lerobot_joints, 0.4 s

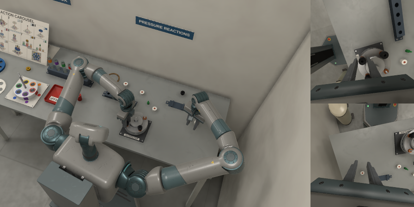R joints 131 53 -119 111 -67 86 62, 537 -322 202, 1 1 -100, 19 98 1, 36. L joints 96 21 -84 127 99 -93 -163, 417 31 109, 0 0 -100, 100 0 0, 36. Torso joints 586. Base. Camera -333 -439 1623, 52 21 -83, 46 -89 6
{"right_j1.pos": 130.6, "right_j2.pos": 53.0, "right_j3.pos": -119.4, "right_j4.pos": 110.8, "right_j5.pos": -67.3, "right_j6.pos": 85.5, "right_j7.pos": 62.0, "right_grip.pos": 28, "left_j1.pos": 95.8, "left_j2.pos": 21.1, "left_j3.pos": -84.1, "left_j4.pos": 127.3, "left_j5.pos": 99.2, "left_j6.pos": -93.1, "left_j7.pos": -163.1, "left_grip.pos": 28, "t1.pos": 586.0, "forward.pos": 0.0, "left.pos": 0.0, "turn_left.pos": 0.0}

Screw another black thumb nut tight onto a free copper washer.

{"right_j1.pos": 130.6, "right_j2.pos": 53.0, "right_j3.pos": -119.4, "right_j4.pos": 110.7, "right_j5.pos": -67.2, "right_j6.pos": 85.6, "right_j7.pos": 62.0, "right_grip.pos": 28, "left_j1.pos": 100.2, "left_j2.pos": 21.4, "left_j3.pos": -86.7, "left_j4.pos": 126.8, "left_j5.pos": 101.9, "left_j6.pos": -89.8, "left_j7.pos": -105.9, "left_grip.pos": 32, "t1.pos": 585.6, "forward.pos": 0.0, "left.pos": 0.0, "turn_left.pos": 0.0}
